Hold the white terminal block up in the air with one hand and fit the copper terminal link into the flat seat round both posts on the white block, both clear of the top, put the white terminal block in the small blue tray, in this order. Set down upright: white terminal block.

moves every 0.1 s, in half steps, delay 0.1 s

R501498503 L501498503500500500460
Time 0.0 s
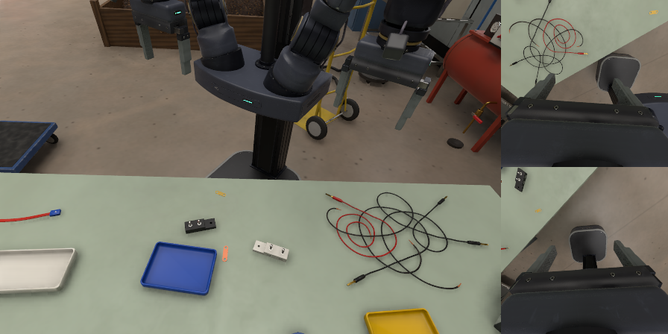C545 R454568397500600500418500557110e447490473 L558570357500600500418500557110e571486431

L493502500500498500460
L485508494500496500460
R498500503 L467518485500494500500
L450530473500490500500
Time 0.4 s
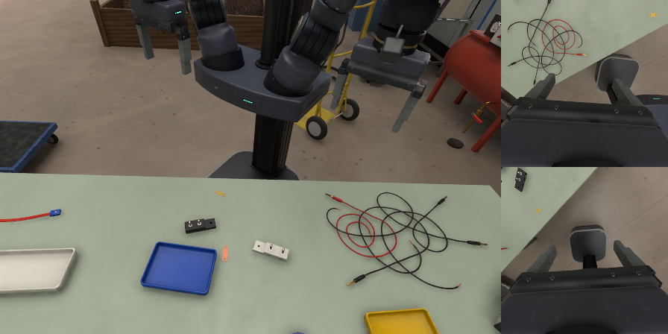C545 R454568397500600500418500557110e447490473 L556571356500600500417500556105e571486429

L433542464500484500460
L421550456498482499460
R501498503 L413556450498480499460
L412556452499480502461
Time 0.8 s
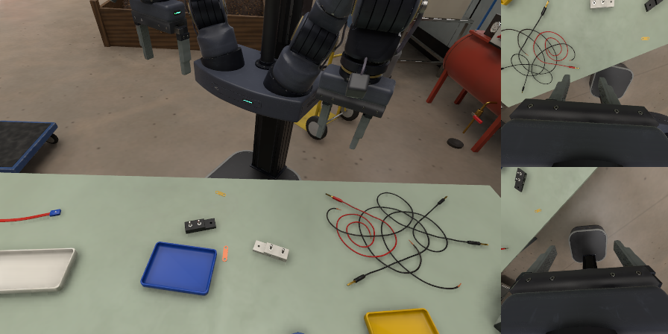C545 R454568397500600500418500557110e447490473 L541581348501600501411500546047e566489417

L410558451499480502500
L412556452499480502500
L412556452497480501500
L415554451497480501500
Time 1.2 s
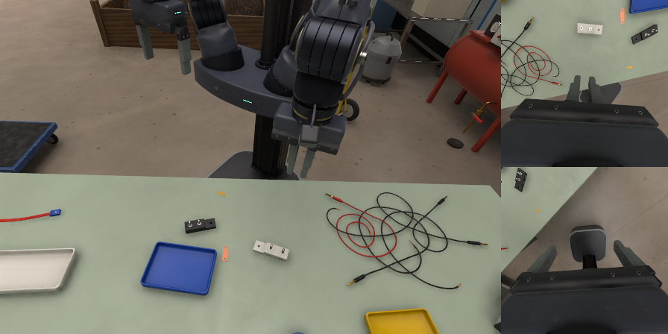C545 R454568397500600500418500557110e447490473 L523593337500600501405500532015e555496401

L413556450498480499500
L415556451500480500500
L414560453499480502500
L418566453499478502500
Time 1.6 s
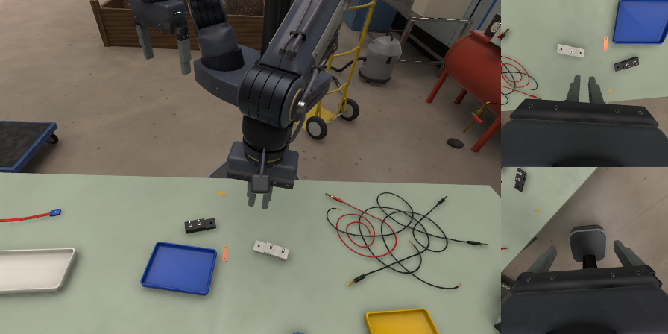C545 R454568397500600500418500557110e447490473 L505606327501600501402500518015e541508388

L432572461497480501500
L453574473497484501500
L476560486499490502500
L491544496499494502500
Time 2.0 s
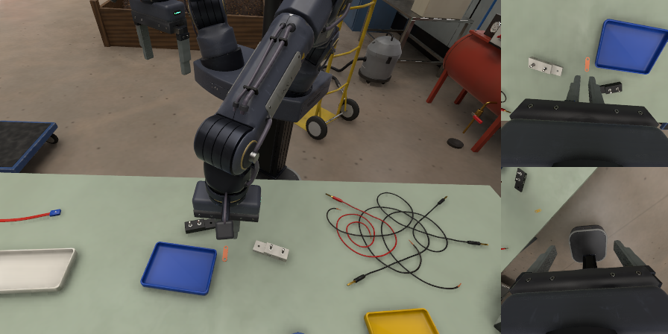C545 R454568397500600500418500557110e447490473 L492621319500600500400500506015e528522379

L498524499
hold
hold
hold
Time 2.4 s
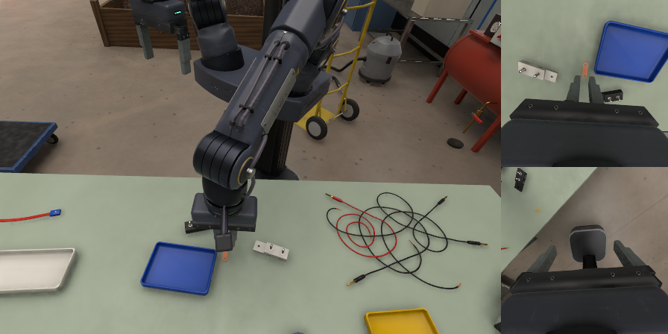C545 R454568397500600500418500557110e447490473 L492625319500600500400500504015e527527377

hold
hold
L499496504
hold
L499496504
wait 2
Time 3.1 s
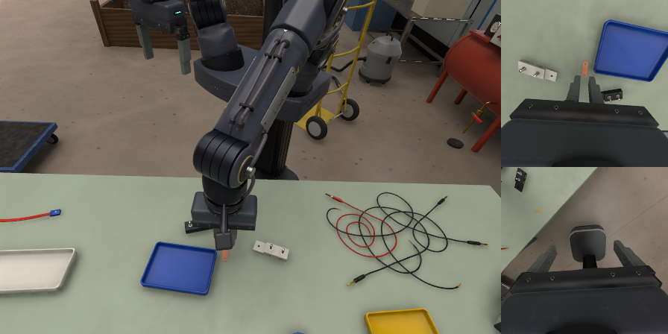C545 R454568397500600500418500557110e447490473 L491625319500600500400500504015e527526377

hold
L501506503
L502516501
L502528501
L500534500
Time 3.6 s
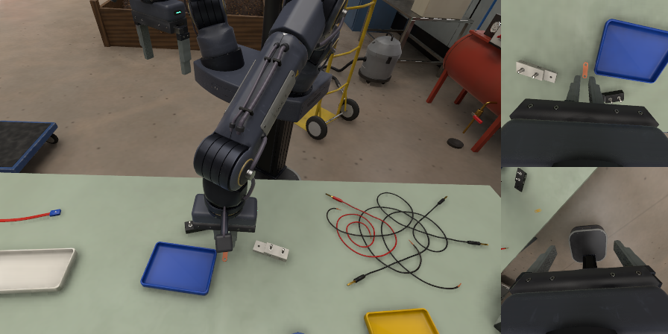C545 R454568397500600500418500557110e447490473 L492627319500600500400500504015e526527377

L499528502
L501518503
hold
hold
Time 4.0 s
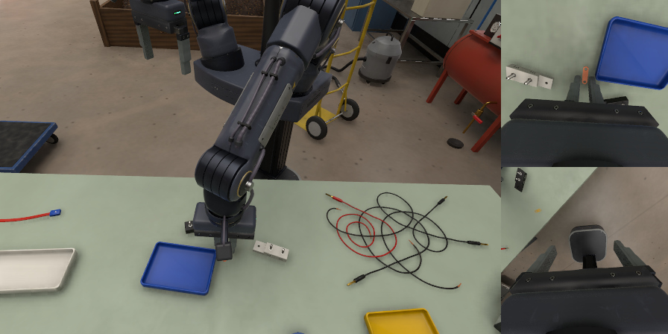C545 R454568397500600500418500557110e447490473 L491633319500600500400500504015e526531375

hold
L502500501500498500496
hold
L501500503500500500500
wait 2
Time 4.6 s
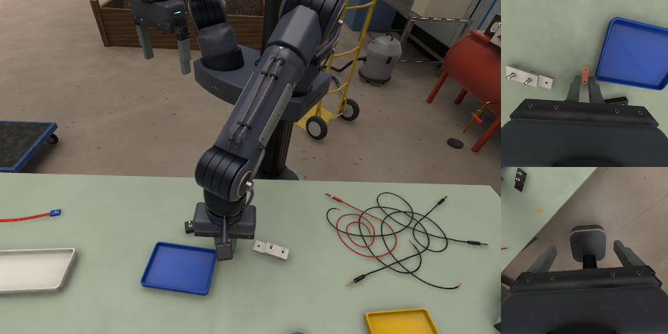C545 R454568397500600500418500557110e447490473 L491633319500600500400500503015e525531375

L499500502500500500497
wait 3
L499500502500500500497
hold
hold
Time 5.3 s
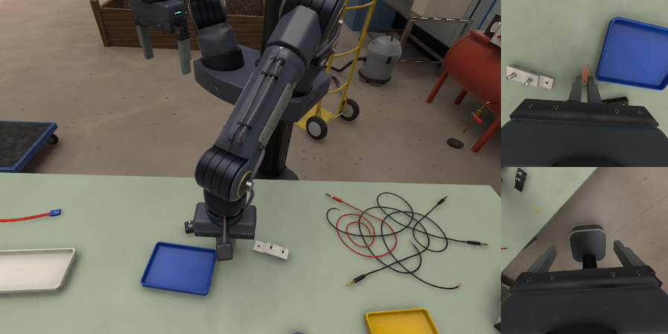C545 R454568397500600500418500557110e447490473 L492633319500600500400500503010e525531375

L500500510500496500500
L501500520500490500500
L503500531
L504500539
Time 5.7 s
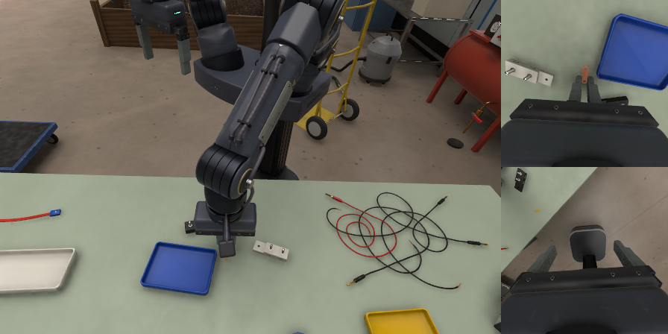C545 R454568397500600500418500557110e447490473 L492633321500600500400500499010e525529376

L505500542500500500500
L505500545
L506500548
L507500551
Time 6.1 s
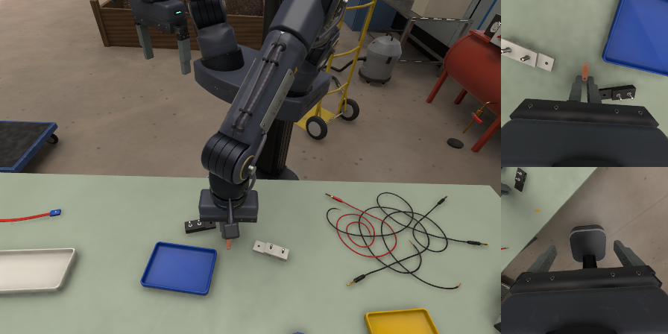C545 R454568397500600500418500557110e447490473 L493633329500600500400500499010e526524379

L505500552
L506500555
L506500562500500500497
L507500561
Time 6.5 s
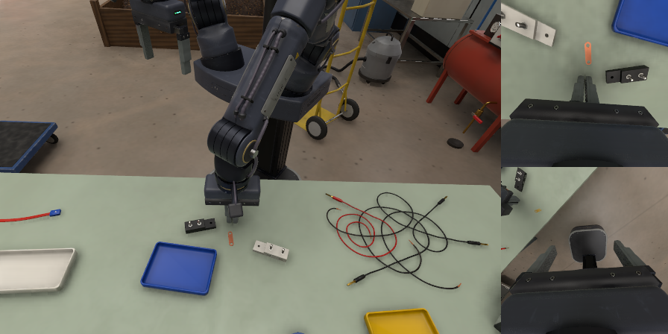C545 R454568397500600500418500557110e447490473 L494633339500600500400500499004e527518382

L504500537
L501500513
hold
hold
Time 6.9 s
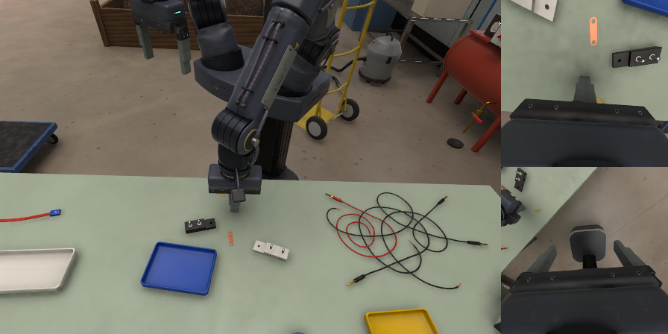C545 R454568397500600500418500557110e447490473 L495633345500600499400500499000e527514385

L501490503500500500521
L501482503
L500478500
L500480500
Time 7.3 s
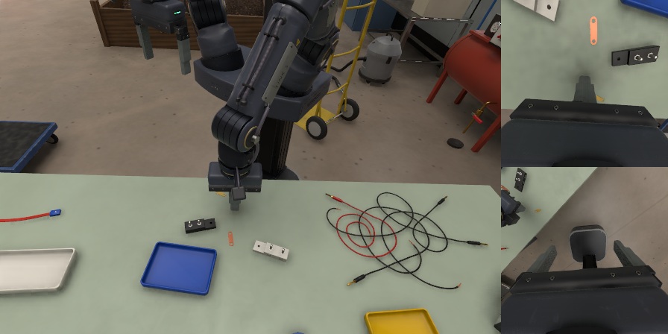C545 R454568397500600500418500557110e447490473 L495631345500600500400500499003e527513386

L499486502
hold
hold
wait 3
L500496490500498500500
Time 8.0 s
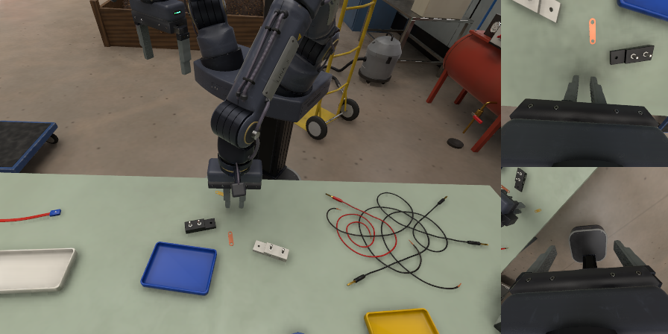C545 R454568397500600500418500557110e447490473 L495629345500600500400500499021e528512387

L500494478500496500500
L498492457500490500500
L496492442500486500500
L497498430500484500500
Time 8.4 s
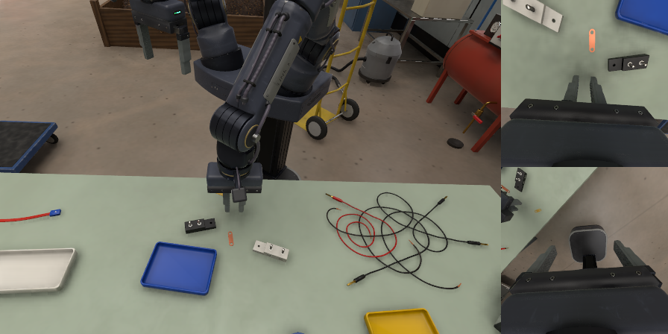C545 R454568397500600500418500557110e447490473 L495628341500600500400500495021e528513385

L498504433500484500500
L496504449500488500500
L497502469499494502500
L499500487
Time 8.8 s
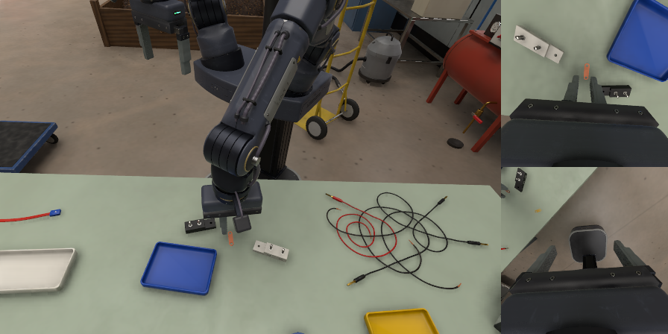C545 R454568397500600500418500557110e447490473 L494628327500600501401500485021e526521380

L501500498498498499500
hold
L499498502
hold
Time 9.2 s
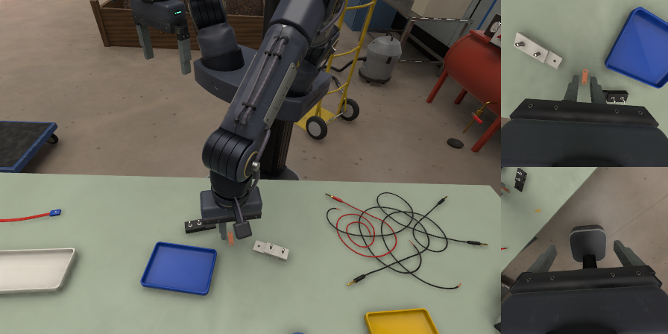C545 R454568397500600500418500557110e447490473 L494629325500600500401500483021e526523379

L499508502
L499518502
L501520503
L501516503
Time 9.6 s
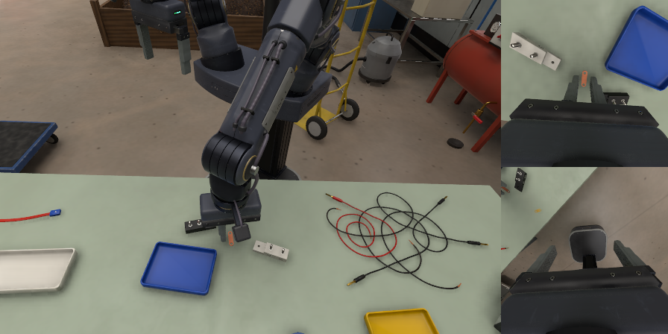C545 R454568397500600500418500557110e447490473 L494631325500600500401500483021e525524379

L501508503
hold
hold
L501502503500500500496
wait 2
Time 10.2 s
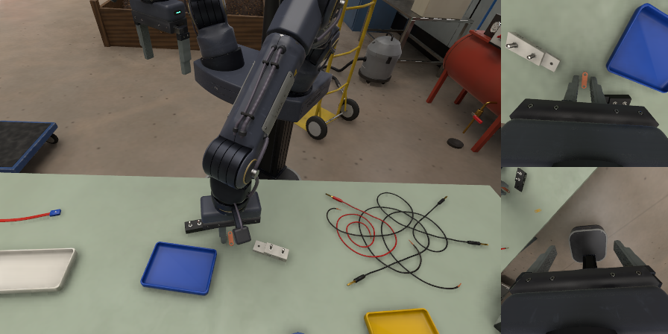C545 R454568397500600500418500557110e447490473 L494633325500600500401500483021e525525378

L499502502500500500496
hold
L501502503500500500497
hold
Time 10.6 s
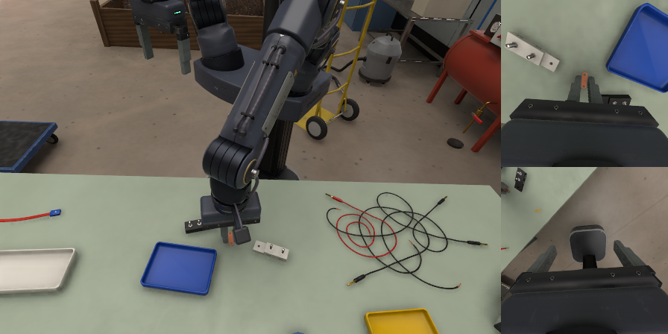C545 R454568397500600500418500557110e447490473 L494633325500600500401500483013e525525378

L501502503500500500497
hold
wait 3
L502502511500508500500
L502502521500518500500
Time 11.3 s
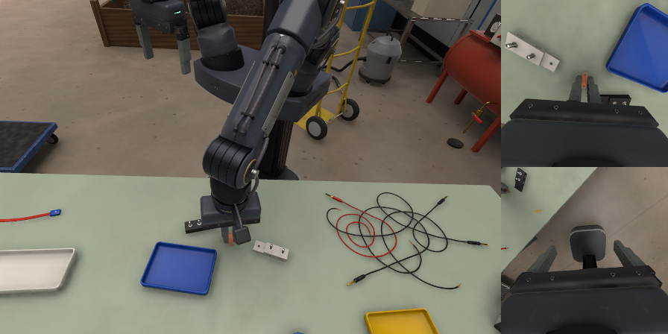C545 R454568397500600500418500557110e447490473 L494633325500600500401500483010e525525378

L502502536500522500500
L504502547500522500500
L504502554503514499500
L504502558
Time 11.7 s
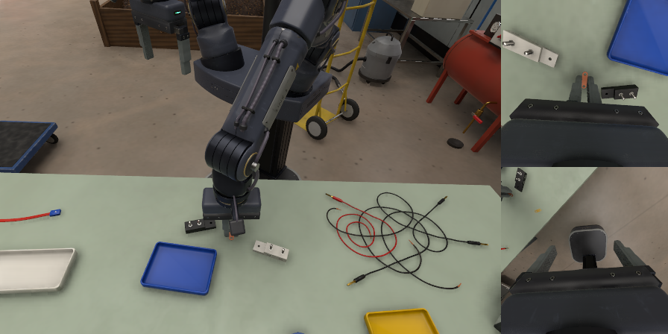C545 R454568397500600500418500557110e447490473 L494633330500600499400500497010e526522380

L505502564
L506502565500500500500
L505502567
L503502573
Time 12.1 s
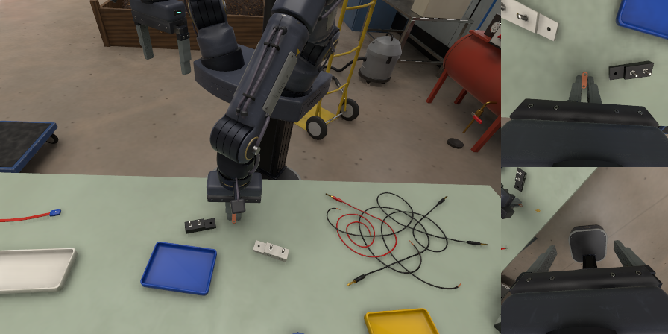C545 R454568397500600500418500557110e447490473 L495633341500600499400500499010e527516384

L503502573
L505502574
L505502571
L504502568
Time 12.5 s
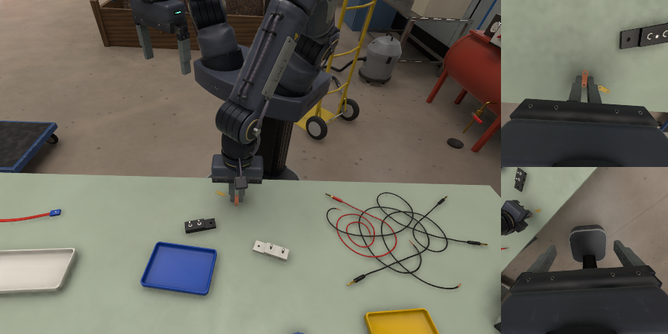C545 R454568397500600500418500557110e447490473 L496633355500600499400500499010e526510389

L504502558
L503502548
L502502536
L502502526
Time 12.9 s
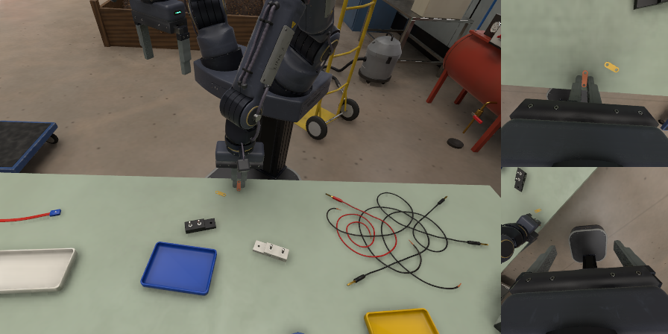C545 R454568397500600500418500557110e447490473 L497633366500600500400500499010e525506393

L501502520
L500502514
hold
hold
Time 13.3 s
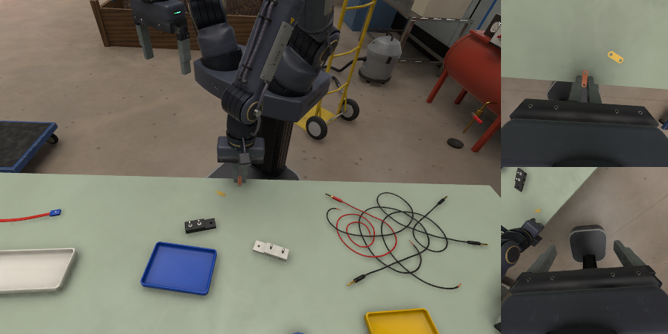C545 R454568397500600500418500557110e447490473 L497633369500600499400500499010e524505395

hold
L499502509
L499502512
L499502512
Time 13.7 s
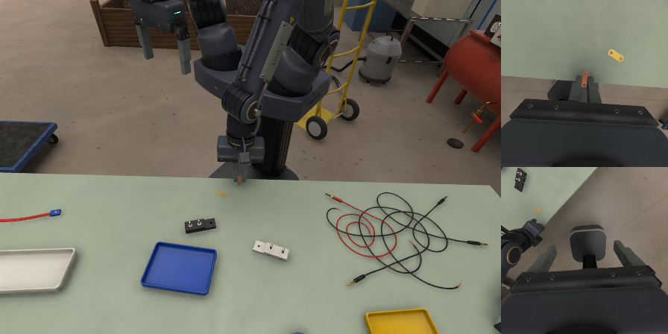C545 R454568397500600500418500557110e447490473 L497633370500600499400500499010e524504395

hold
hold
hold
L499502504500500500508
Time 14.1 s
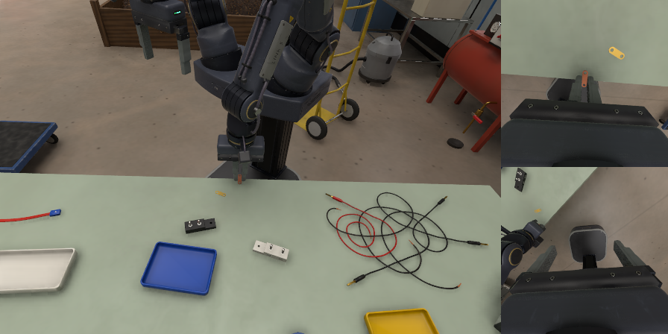C545 R454568397500600500418500557110e447490473 L497633371500600499400500499010e524504396

hold
hold
hold
hold
hold
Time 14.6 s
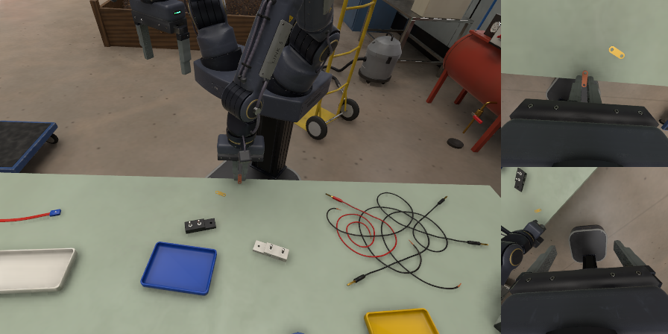C545 R454568397500600500418500557110e447490473 L497633371500600499400500499010e524504396

hold
hold
hold
hold
R504502501500498500460 L497490501502502501525
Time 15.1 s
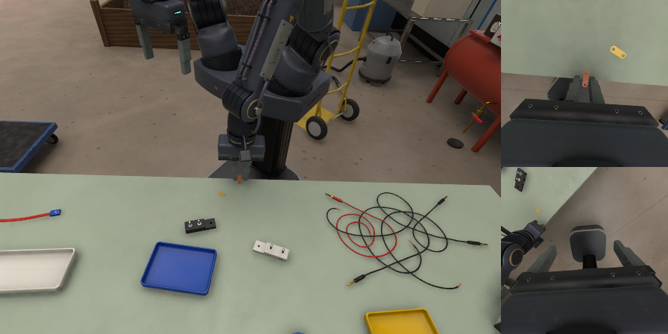C545 R454568397500600500418500557110e447490473 L498633371500600499400500499017e524504396

R508508498500496500460 L497476501
R517518492500494500460 L500452493499504502500
R527526489500492500500 L503436488497510505500
R537536484500488500460 L511440476493520510500
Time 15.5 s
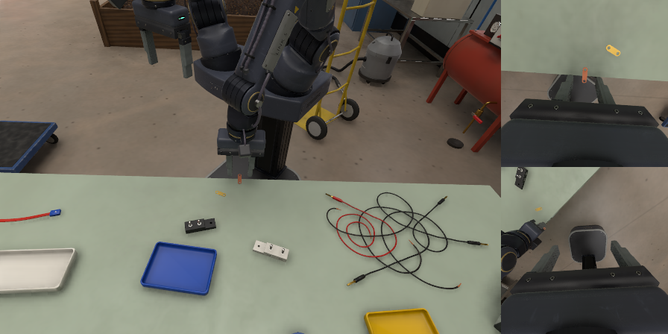C545 R456571396500600501416500555092e447491471 L498626371499600499400499501042e527501398

R542544481500484500460 L518456466490528510500
R549552475500480500460 L523474460489534512500
R551554475498480499463 L520488460490536515500
R554556474498480499500 L520496460490534515500
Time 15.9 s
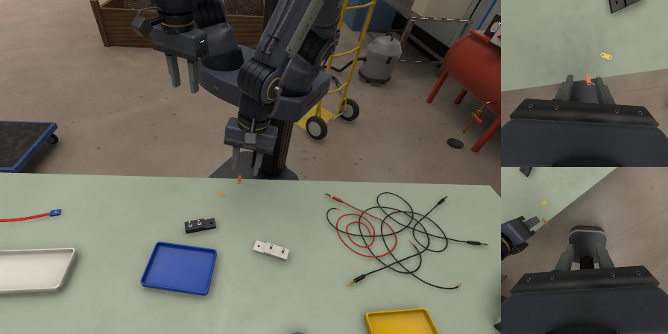C545 R465581391500600501410500544034e450494464 L501618363490599494403491523042e539497400

R551554475497480501500 L520498463488534514500
R553556473499480502500 L520498463488534514500
R554554474500480500500 L520498463490534515500
R554556474500480500500 L519498462490536515500
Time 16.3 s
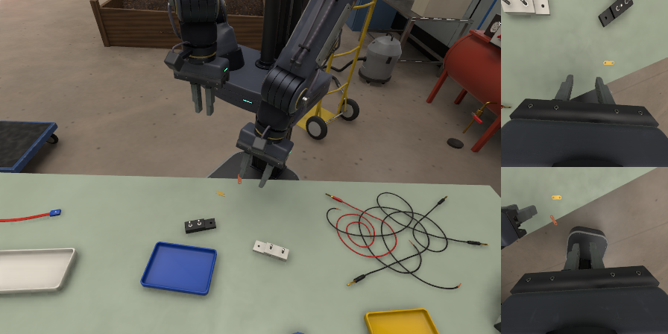C545 R476592385499600501405499530019e455500454 L505618355478597491413485546042e551499396

R553556473498480499500 L520498463490536515500
R551556475498480499500 L519498465488534514500
R551558475498480499500 L519498465488534514500
R549560478498482499500 L519496465490536515500
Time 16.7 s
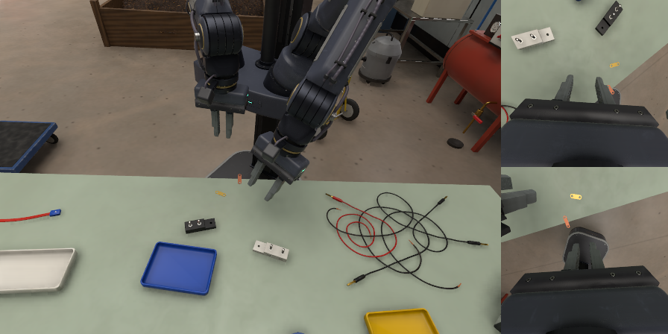C545 R488604379500600500401500516019e461508445 L510618347466594491429481568042e564505392

R544564479500482500500 L519496465490536515500
R536566483500484500500 L519498465489536516500
R528564488498486499500 L518498466490534515500
R516554494498490499500 L521498466488534514500
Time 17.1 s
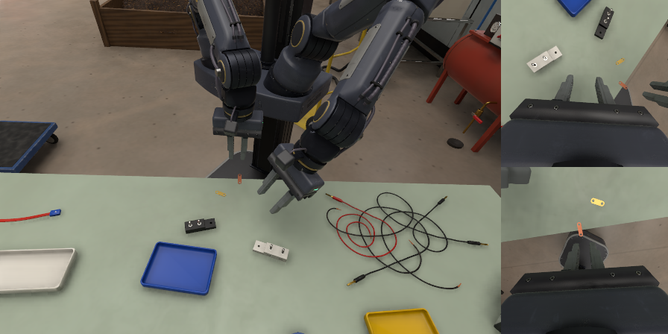C545 R496618374500600501400500504019e467518436 L514618339454589495451479585042e576513389

R508544498498492499500 L520496468488534514500
R502530501 L521498466490536515500e546562483
R501518503 L521498466490536515500
R499506502 L522500464488534514500
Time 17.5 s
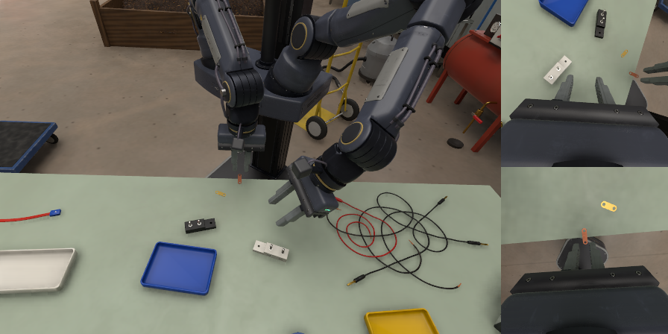C545 R498627373500600500400500499019e469524433 L518618331445583501476482595042e585523386

L521500466488534514500
R499498502 L524504465490534515500
L524506465490534515500
L523510463488534514500
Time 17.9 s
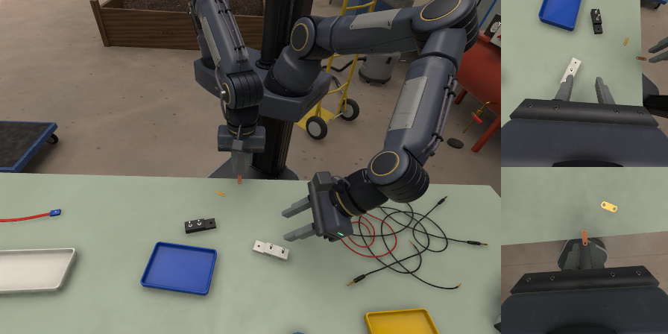C545 R498627373500600500400500499019e469525433 L523618324437577510502489599042e590536382

L524512461488534514500
L523514463491532513500
L520514470492526512500
L515512479494518508500
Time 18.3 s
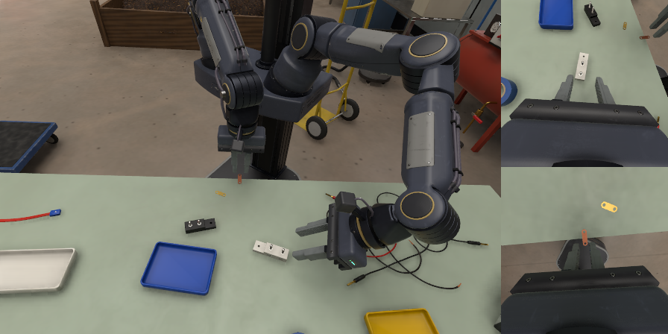C545 R498627373500600500400500499019e469525433 L528621315434572520526497596042e587550376

L509508487495510504500
L503504495
L502500501
L499498504500500500500
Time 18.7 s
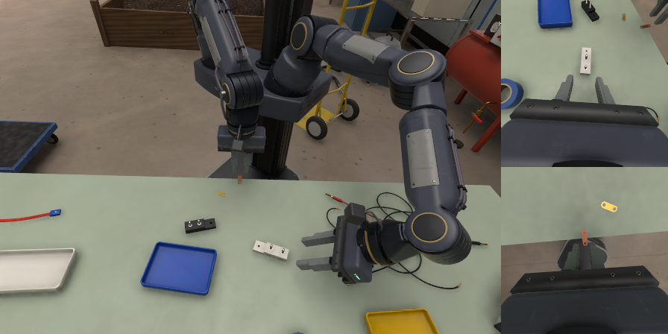C545 R498627373500600500400500499019e469525433 L530623312433571523533500595042e583557373

hold
hold
hold
R499498504
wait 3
